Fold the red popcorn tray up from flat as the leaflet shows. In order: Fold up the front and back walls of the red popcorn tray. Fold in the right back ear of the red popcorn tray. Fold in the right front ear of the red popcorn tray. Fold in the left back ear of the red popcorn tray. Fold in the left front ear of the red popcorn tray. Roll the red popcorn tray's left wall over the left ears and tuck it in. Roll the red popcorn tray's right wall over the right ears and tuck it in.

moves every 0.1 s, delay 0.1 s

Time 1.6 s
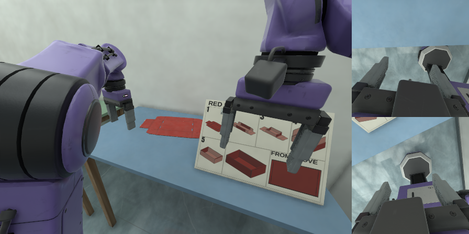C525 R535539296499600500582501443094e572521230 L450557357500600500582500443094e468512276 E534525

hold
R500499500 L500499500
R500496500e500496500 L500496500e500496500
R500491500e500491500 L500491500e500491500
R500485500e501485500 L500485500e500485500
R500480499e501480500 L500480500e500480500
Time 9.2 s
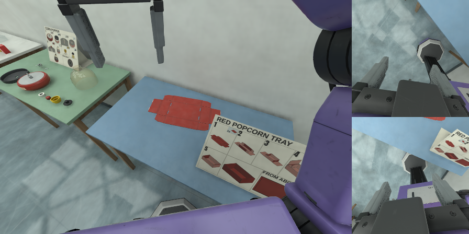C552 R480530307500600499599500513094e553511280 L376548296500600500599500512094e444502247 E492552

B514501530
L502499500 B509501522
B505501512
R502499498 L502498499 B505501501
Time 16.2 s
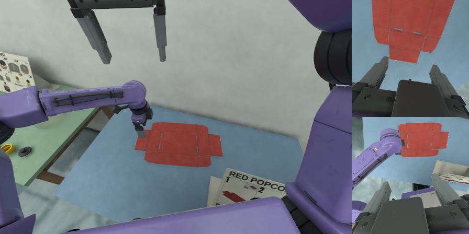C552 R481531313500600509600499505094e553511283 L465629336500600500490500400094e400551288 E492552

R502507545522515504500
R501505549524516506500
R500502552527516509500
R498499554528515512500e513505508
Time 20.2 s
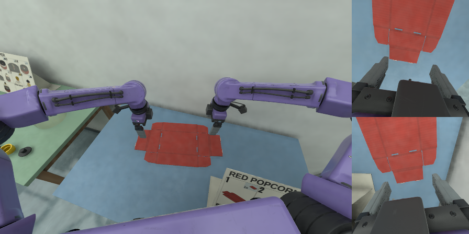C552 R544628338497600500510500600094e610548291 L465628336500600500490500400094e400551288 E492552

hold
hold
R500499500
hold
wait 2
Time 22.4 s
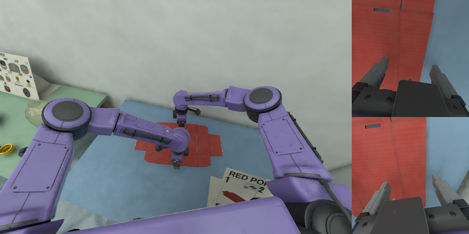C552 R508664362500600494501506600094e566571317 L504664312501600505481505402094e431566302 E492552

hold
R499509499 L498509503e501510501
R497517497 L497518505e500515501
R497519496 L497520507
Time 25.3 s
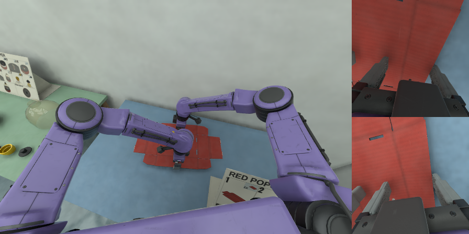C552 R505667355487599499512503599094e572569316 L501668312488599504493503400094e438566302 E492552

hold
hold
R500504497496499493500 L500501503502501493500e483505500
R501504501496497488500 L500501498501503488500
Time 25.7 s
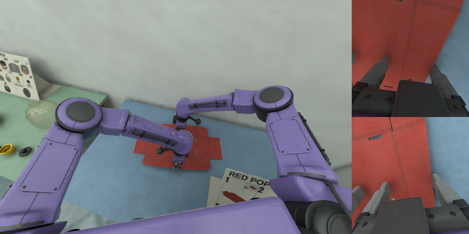C552 R505667354487599499512503599094e572569316 L500668311488599504492503400094e438566302 E492552

R500501506496497488500 L499498493501503488500
R500496513 L498494487
R502491525501500497500 L498491475499500497500
R505490534504500499460e491506501 L499490465497500499460e494489498
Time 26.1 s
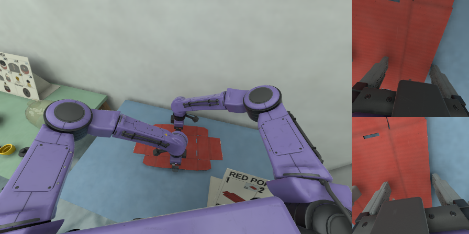C552 R505668356499600495510505599094e566570317 L501668309500600505490505401094e431567301 E492552

R505493539505500499460e491509501 L498493460495500500460e496494499
R503497536505500499460 L497497463494500501460e497497499
R501499525504500500461 L496499475495500501460
R500500513
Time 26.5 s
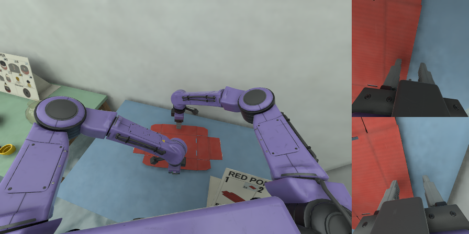C552 R506665366500600499510501600054e561573318 L499665299501600502490502401040e428564301 E492552

R501499505502500500500
R501499501501500500486 L501500498500500500486
hold
R499502500 L500502500
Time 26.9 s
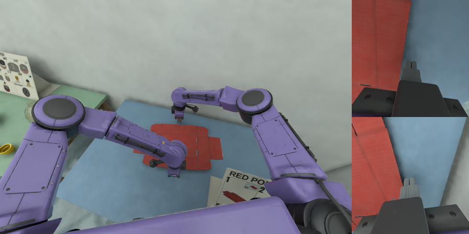C552 R506664371500600501510499600000e561573317 L499664295500600498490498401000e429562301 E492552

R499511499499500500500 L500511502501500500500
R499520496498500500500 L500520504502500500500
R500518491497500500500 L501518508
R499509487497500500500 L501510512503500499500
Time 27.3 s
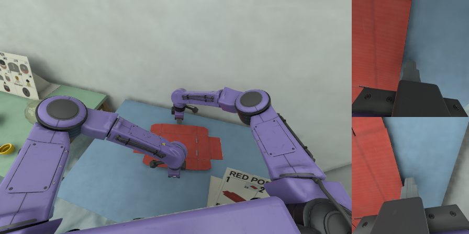C552 R506667370500600501510499600000e560574317 L499667295500600499490499400000e430564301 E492552

R499497486497500501500 L501503511
R498490487495500501500 L500500506
R498485486493500501500 L500499504501500500500e498502500
R498483485492500500500
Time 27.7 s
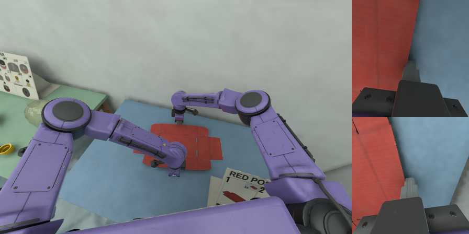C552 R506668367500600497510503599000e561574317 L499669297501600501490501401000e431565301 E492552

R498483481493499500500
R497484476
R497489469
R497493465
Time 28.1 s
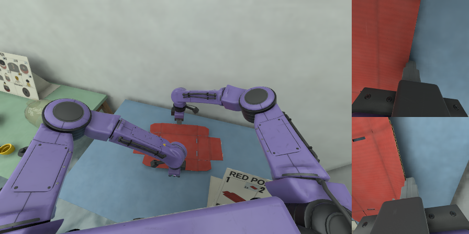C552 R506662364499600492510508599000e563570317 L499670297500600500490500401000e431566301 E492552

R496501463496500500500
R497508464494500500500
R497510469493500500500e505503500
R498514471493500501500e504508501 L500499505
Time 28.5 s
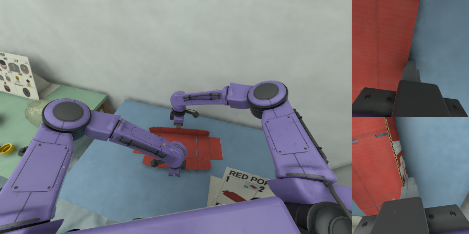C552 R505660352499599489510511599000e566565317 L499669298500600501490501400000e431566302 E492552

R498512480e502508501 L500495508503500500500
R499508488497500500500 L501491511505500500500
L501484514507500499500
L501480518509500499500
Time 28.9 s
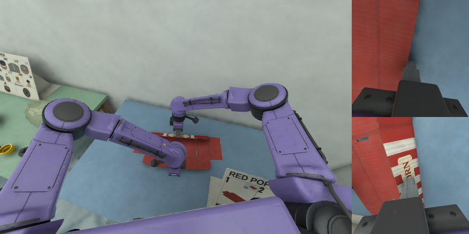C552 R504663346498599484510516598000e568568317 L499669298500600502490502401000e431566301 E492552

R499502495 L501480522e496488498
L502482527e495491498
L502487532e496497499
L502492537503500500500e499502500
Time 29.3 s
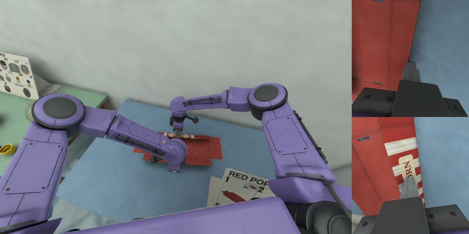C552 R504663346499599485510515598000e567568317 L500663303501600509490509401000e430561301 E492552

L502500540504500500500
L503506538505500499500
L502509533506500499500
L502512528506500499500
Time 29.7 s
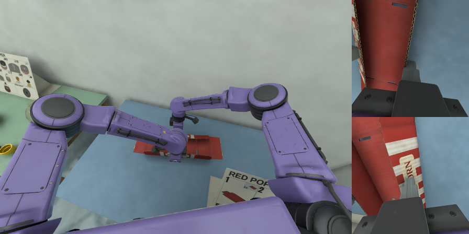C552 R504663345499599484510516598000e567568317 L501661314501599512490512401000e429562301 E492552

L501511519505500500500
hold
L500503506
R500502499 L500501502
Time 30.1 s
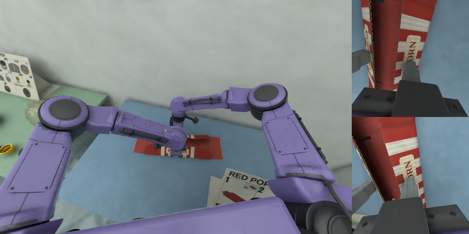C552 R504663345499599484510516598000e567568317 L502664320502599517490517402000e431564301 E492552

R501497511501499500500 L498495489499500500500e496497499
R502492525502499500500 L497490474497500500500e493492498
R503493540503500500500 L496491459e493490498
R506496546 L495492454496500500500
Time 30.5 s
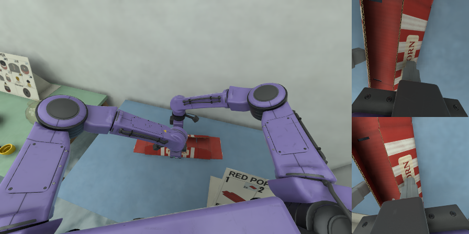C552 R504662348499599485509515598000e567567317 L501662317502599516490516402000e430562301 E492552

R520500540501501503500 L493477463491500501500
R537500529502501506500e529508497 L490459480486500502514e481478492
R552500515502501509500 L490460508487500501511e479487493
R558499503502501510500 L491475533491500501531e482499496
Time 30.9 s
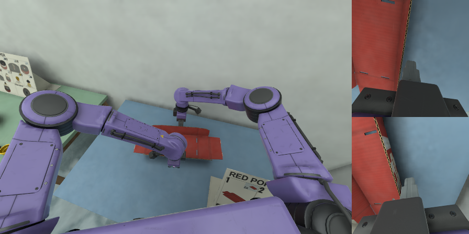C552 R510662361496599486510514599000e568571317 L499656305501600508491508401000e427557299 E492552

R559497497502501510500 L491491551e490509500
R558498494502501509500 L490500558498500500540e498516503
R557498494501501509500 L488506559500500500540e501519504
R554498494501501509500 L488513555500500500523
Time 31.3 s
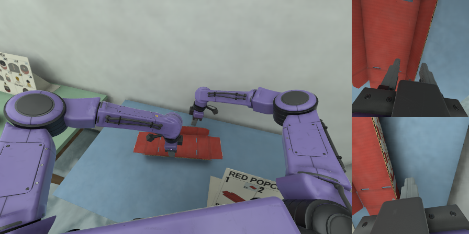C552 R529661362485598489509512599000e588570311 L496649319500600500490500400053e422558299 E492552

R539498495 L491525539
R521499497 L495536521501500500504
L498543507e509526504
L499544501e507527503
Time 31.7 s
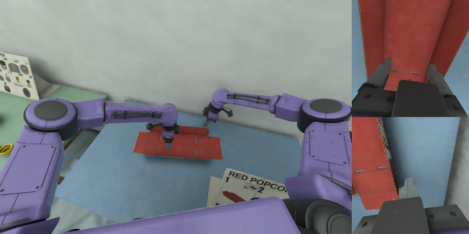C552 R544660360476597491509512599000e601570304 L493656333500600499490499400080e424566300 E492552

L499534500e504522501
L500523499
L501513500
L501509499
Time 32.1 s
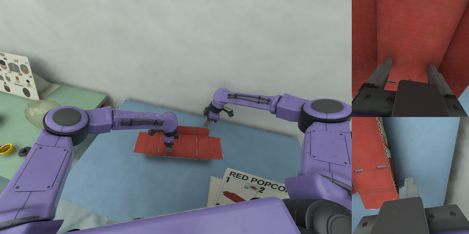C552 R544660360477597490509512599000e602570304 L493668334500600500490500400080e427573301 E492552

L500506499
hold
hold
hold
hold
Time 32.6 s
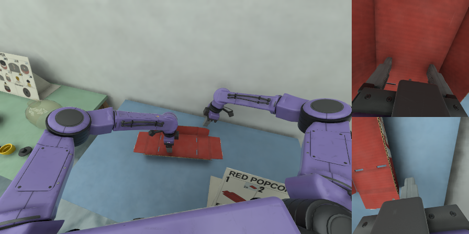C552 R544660360477597491509512599000e602570304 L493669334500600500490500400080e427574302 E492552

hold
R500501501
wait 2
R501507500499500501500
R502514496496500501500
R501519482490500501500
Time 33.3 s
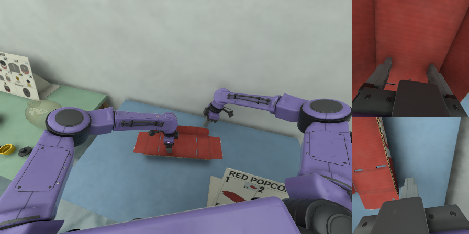C552 R544661360476597490509512599000e602571304 L493669334500600500490500400080e427574302 E492552

R499519467485501501500
R496510461487500501500
R494501462
R487494467500500500500e514493490
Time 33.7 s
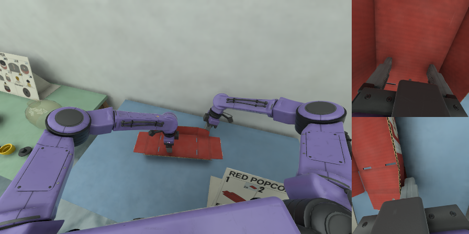C552 R544666351475594478510525596000e601573304 L493669334500600500490500400080e427574301 E492552

R480492472506500499500e512492491
R472492480509500499500
R466493489509500499500
R464496500509500500500
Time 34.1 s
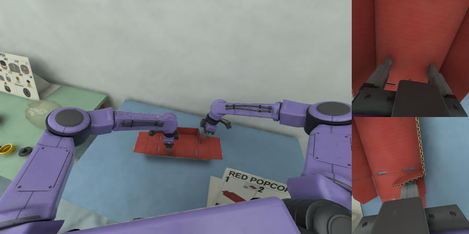C552 R537664341476596483510519598000e605571302 L493670334500600500490500400080e427574302 E492552

R465500509509500500500
R470503518509500500500
R477506522508500500500
R486506517506500500500
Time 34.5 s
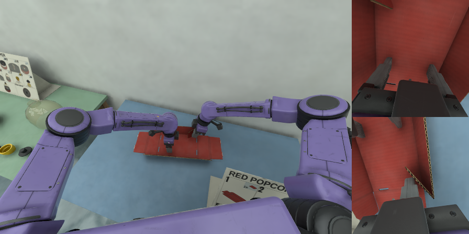C552 R526664344477597493510509599000e599569306 L493670334500600500490500400080e427574302 E492552

R495502508503500500500
R507490493498500500500e510498494
R517478482494500501500
R525463480491500501500
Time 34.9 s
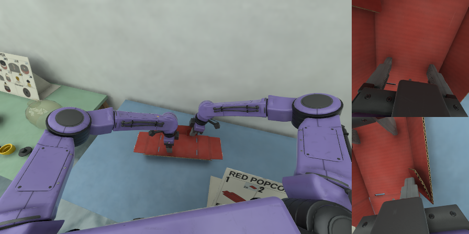C552 R525663345477597495510507599000e597569307 L493670334500600500490500400080e427574301 E492552

R528456480492500500500
R524463471496500493500e523480479
R519476456501499485500e516478483
R514490445505499479500e505476491
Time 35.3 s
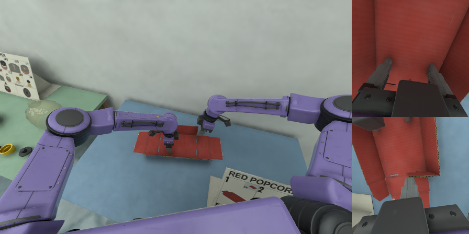C552 R532651339478597489511514599000e606563300 L493670334500600500490500400080e427574302 E492552

R512497440508499477500e493475499
R510503438508499476500e482475508
R509506437509499476500e469475516
R508508437508499476500e453475524
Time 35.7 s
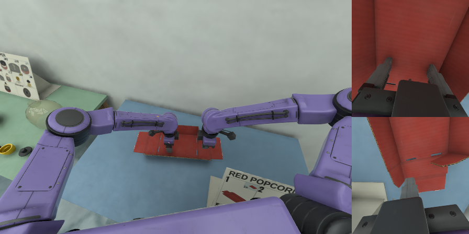C552 R536649317506600497512502599000e606555299 L493670334500600500490500400080e427574302 E492552

R508510442508499477500e441479528
R507518461507500484500
R505527483506500491500
R503533499504500497500
